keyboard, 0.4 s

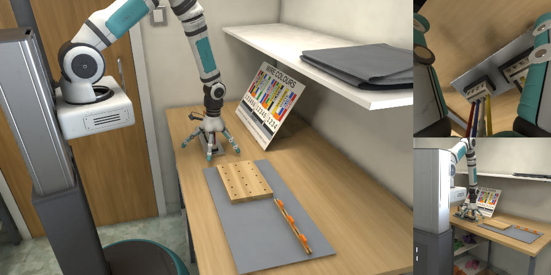R -5 613 1040, -8 100 -2, 98 8 21, 158, tips 0 -117 127, 113 -37 129, 69 94 130, -69 94 130, -108 -35 133. Base. Camera 630, -2 48 88, 100 4 0

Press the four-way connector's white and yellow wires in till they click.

> f18
